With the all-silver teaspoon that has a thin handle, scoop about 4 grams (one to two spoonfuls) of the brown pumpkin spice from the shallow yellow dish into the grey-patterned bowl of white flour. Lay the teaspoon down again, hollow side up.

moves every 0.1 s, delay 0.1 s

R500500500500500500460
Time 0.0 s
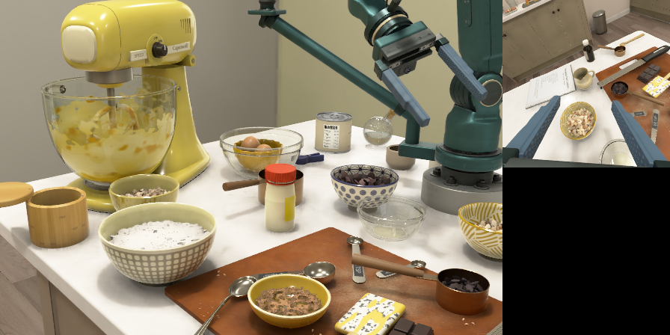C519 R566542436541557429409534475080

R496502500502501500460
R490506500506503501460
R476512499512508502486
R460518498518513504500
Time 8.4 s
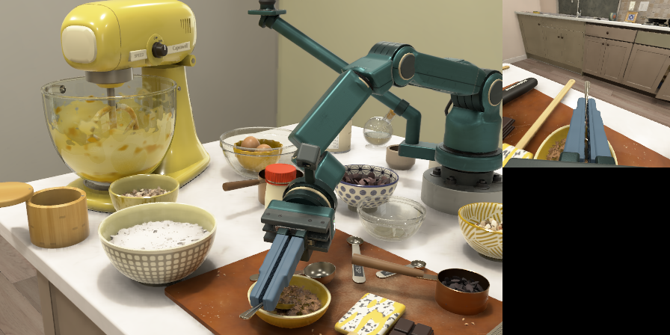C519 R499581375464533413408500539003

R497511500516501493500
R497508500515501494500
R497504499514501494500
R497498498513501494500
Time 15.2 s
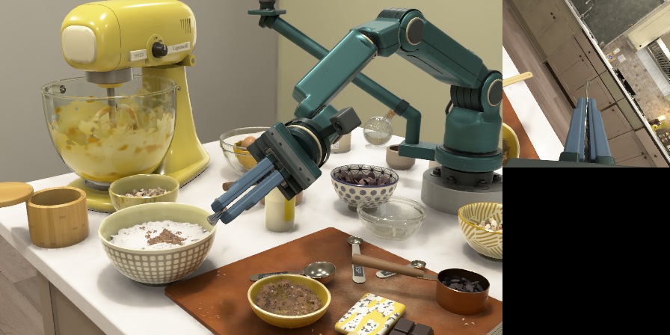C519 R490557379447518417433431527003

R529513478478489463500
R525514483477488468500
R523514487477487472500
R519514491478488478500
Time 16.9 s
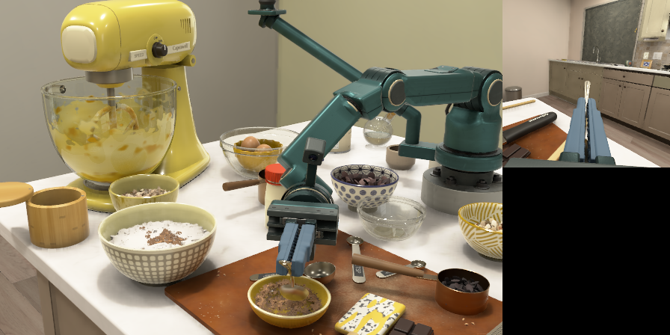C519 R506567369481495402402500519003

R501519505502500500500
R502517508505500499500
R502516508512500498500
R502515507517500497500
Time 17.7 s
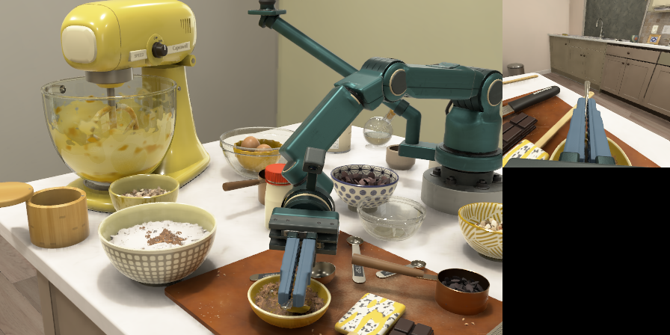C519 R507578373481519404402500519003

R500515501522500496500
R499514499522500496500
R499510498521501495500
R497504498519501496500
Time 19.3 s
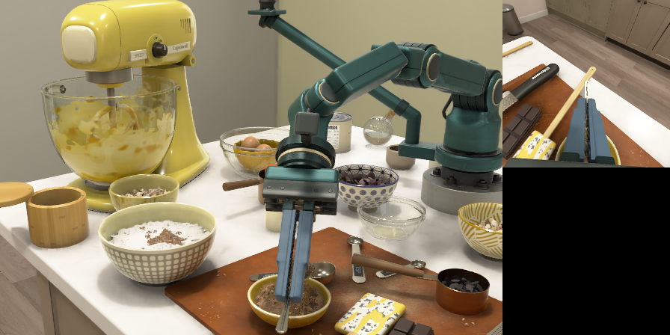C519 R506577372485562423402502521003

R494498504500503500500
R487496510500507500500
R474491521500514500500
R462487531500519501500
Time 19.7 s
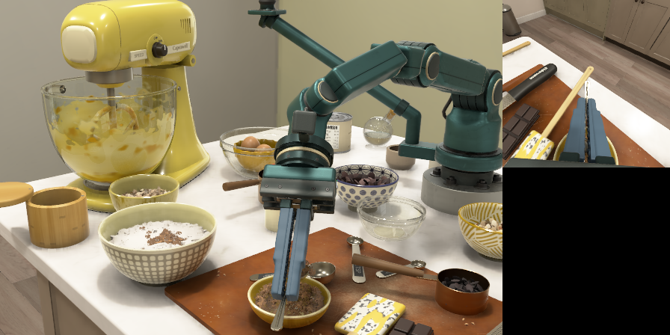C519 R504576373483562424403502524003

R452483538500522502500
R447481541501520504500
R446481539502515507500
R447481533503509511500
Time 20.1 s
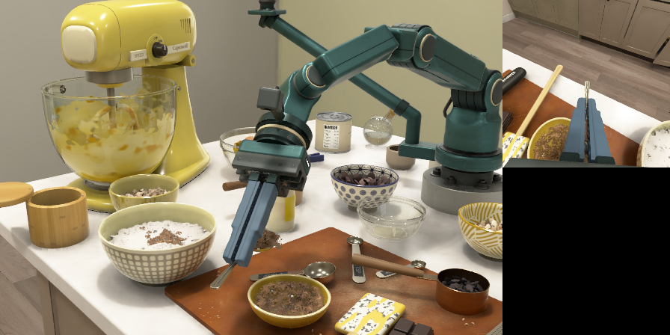C519 R490571384465562430411500545003

R454484523506500518500
R462487512509493525500
R472489505511489531500
R480490502512488534500
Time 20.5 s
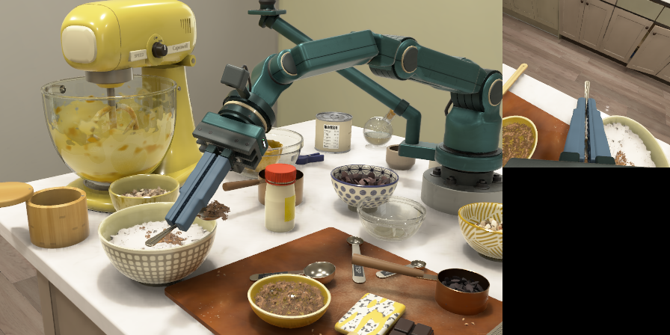C519 R474565393451558435414481548003

R486491501512489534500
R490493501512491534500
R493495501510493530500
R496497502509494525500
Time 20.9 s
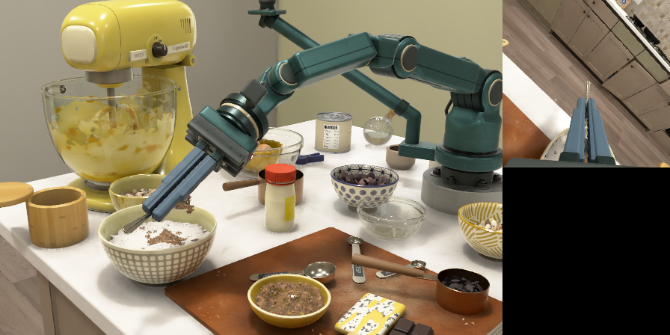C519 R468562394439545435424443531003

R497498502508495520500
R498498502507496517500
R498499501506497515500
R499499501505497514500
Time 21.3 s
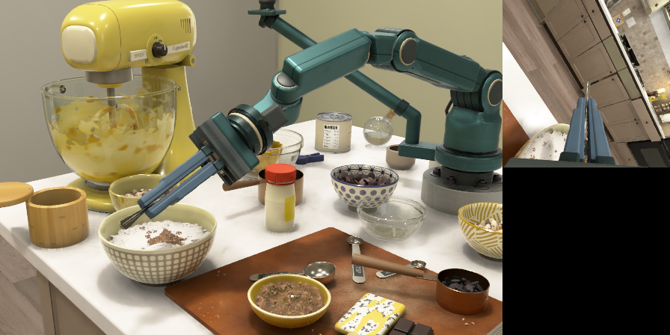C519 R466561394433536435439424522003

R499498500504497514500
R499498500504497515500
R499496500504497517500
R498496501505497519500
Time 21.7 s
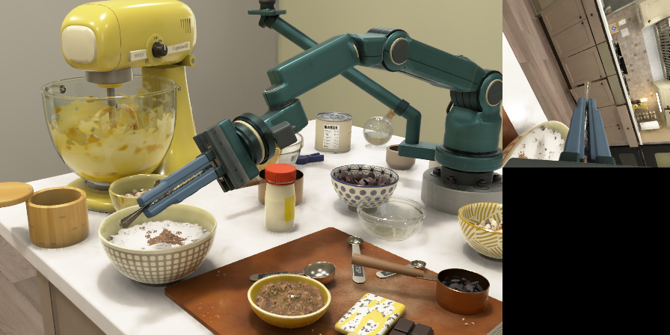C519 R466561395430528435451414515003

R497495502505497521500
R497494502507497526500
R498492502508498533500
R499487502510499538500
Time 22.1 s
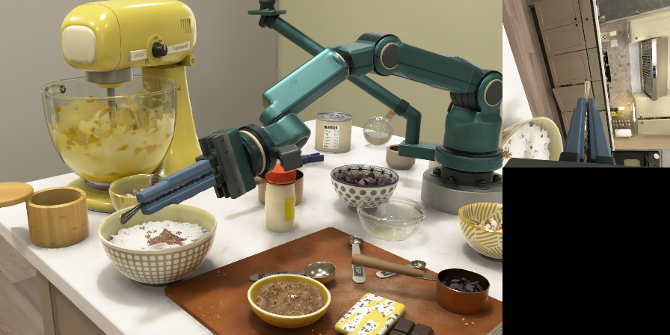C519 R466560395427514433474404508003

R499483501511500539500
R499479501512500538500
R500478500511499537500
R500478501511498535500
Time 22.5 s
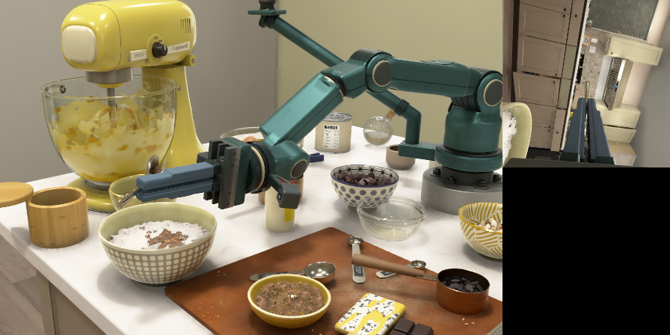C519 R465556395427493432513401497003

R500479501510497533500
R500482501508497526500
R500487500506498519500
R500492500503499511500
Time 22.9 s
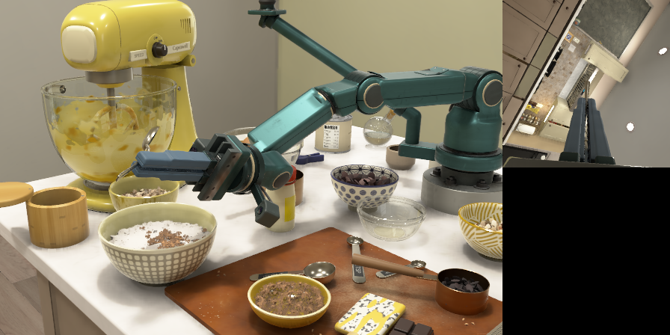C519 R465548396437472428554417485003

hold
hold
hold
hold
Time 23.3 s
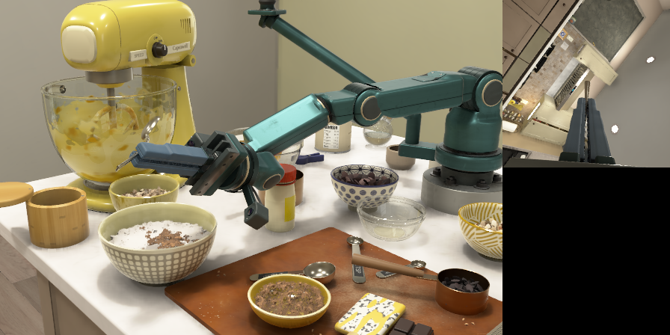C519 R465546396440468427562423483003

R503502499499499496500
R506505498497498491500
R511509497494497483500
R515512496492497476500
R520516494490496468500
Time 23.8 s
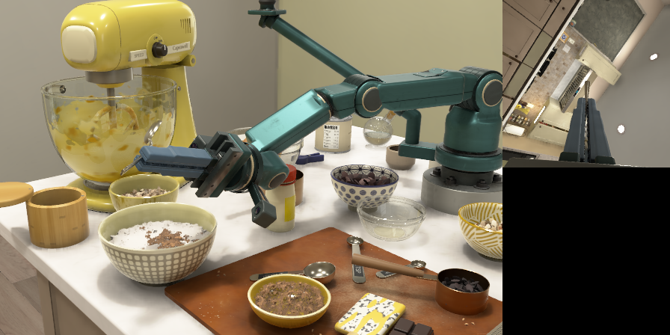C519 R467547395439471426555418487003

R524520493490496460500
R526523492491496454500
R527525492494497452500
R528525491496498452500
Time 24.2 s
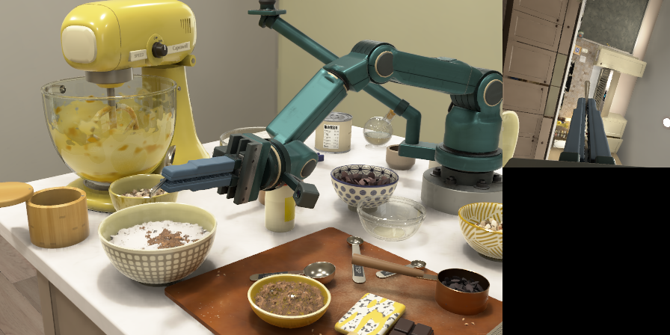C519 R474553393433490426516401499003

R529523490498500454500
R527519490499502459500
R522515492499504466500
R518512493499504472500
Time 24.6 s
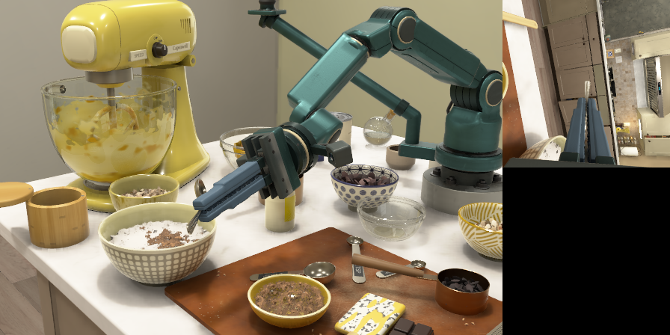C519 R484561389438523425462408503003

R515510494499504476500
R512508494499504479500
R510507495499505482500
R509506496498506483500
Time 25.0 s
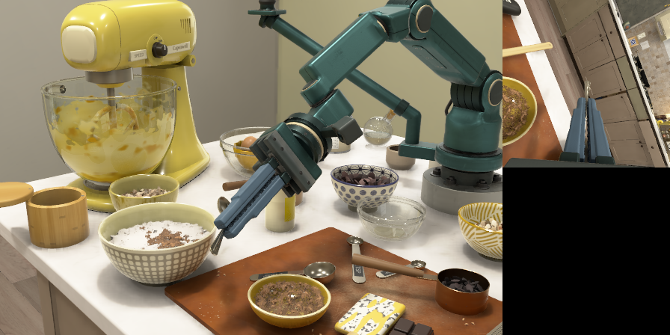C519 R489565387444540427436423506003

R509506496498506483500
R508507496497506482500
R508509496497507480500
R506511497496509477500
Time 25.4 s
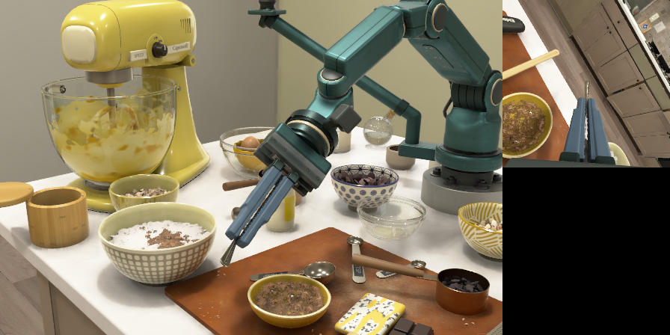C519 R492567385448548429424435511003

R502516498495511474500
R496520500494513472500
R488524503495517472500
R482526506495520473500
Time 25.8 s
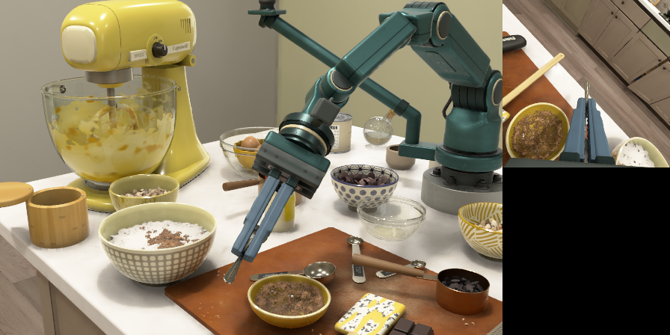C519 R494572384457559432411463525003

R478528509496522475500
R478530510497523477500
R482529509499518483500
R489527506500512490500
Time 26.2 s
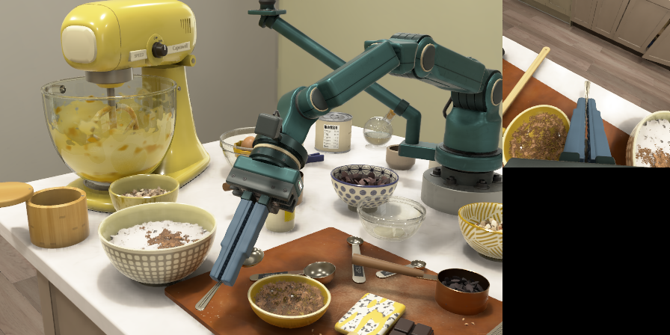C519 R488580386461567437411489544003

R495522503500506496500
R498518501
R500513500
R500509499500500499500
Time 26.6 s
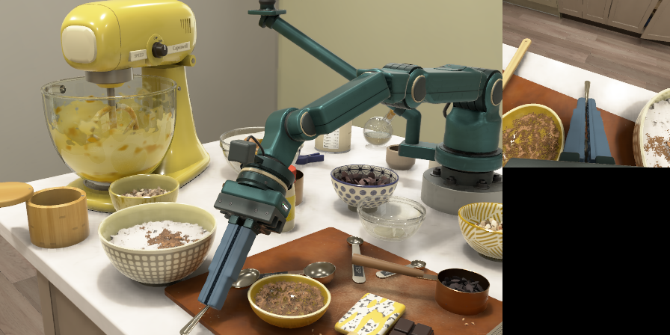C519 R484589388460572442417499556003

hold
hold
hold
hold
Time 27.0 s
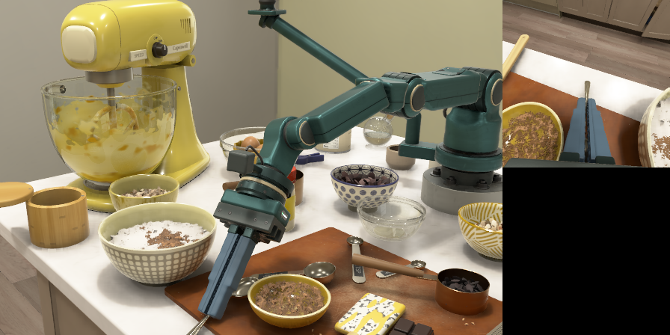C519 R484592388461572443417500556003

R500500500500500500516
hold
hold
hold
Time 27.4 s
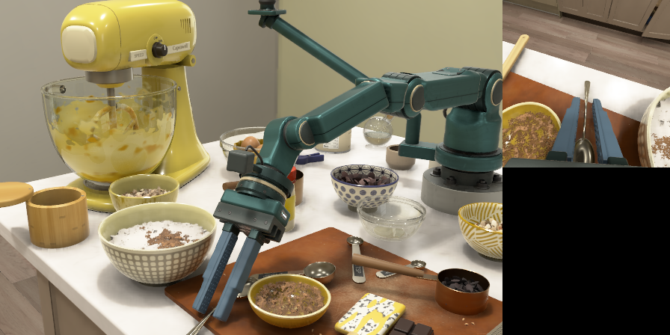C519 R484592388461572442417500556019

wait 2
R500494501500500500507
R501486502
R503472505
R506461508
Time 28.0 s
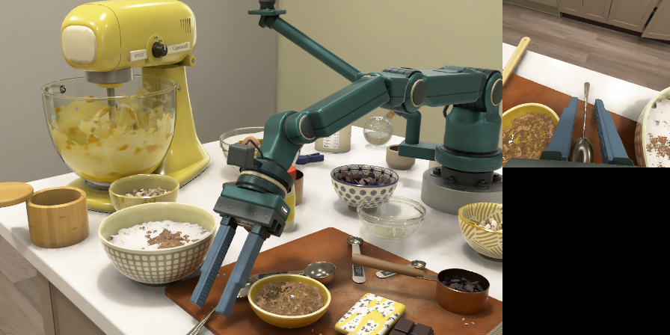C519 R484589388461572443417500556026

R510453514
R514451520
R517453525
R517457527
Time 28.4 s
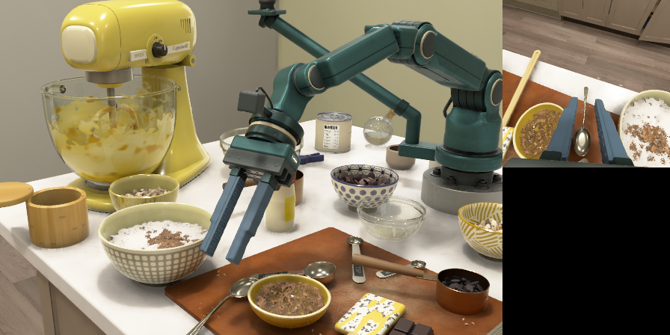C519 R487576392461572442417500556026

R515467523
R511478516
R506489509
R503495504
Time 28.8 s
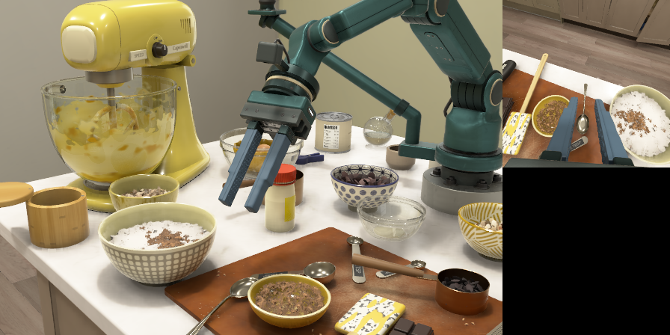C519 R493562401461572442417500556026

hold
R500500500
hold
hold
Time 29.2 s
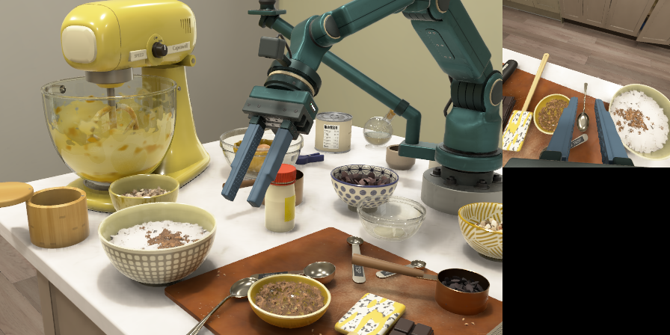C519 R493562401461572442417500556026

hold
hold
hold
hold
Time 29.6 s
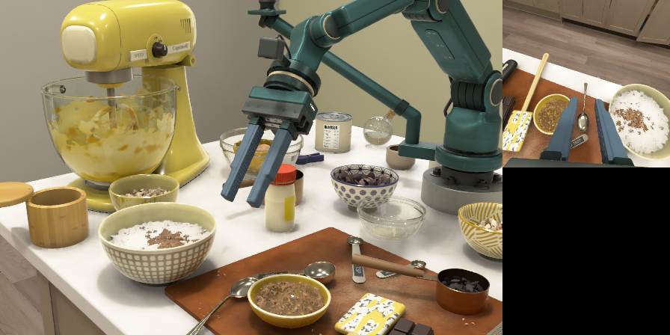C519 R493562401461572443417500556026

hold
hold
hold
hold
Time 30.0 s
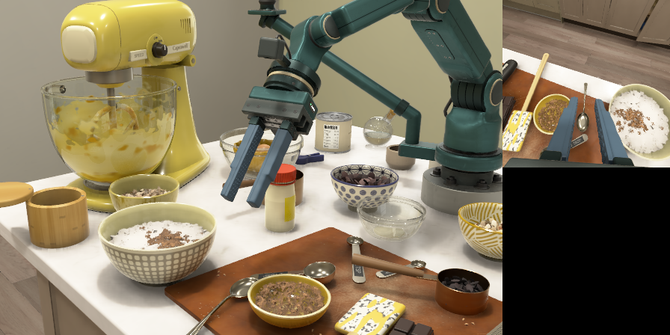C519 R493562401461572443417500556026

done
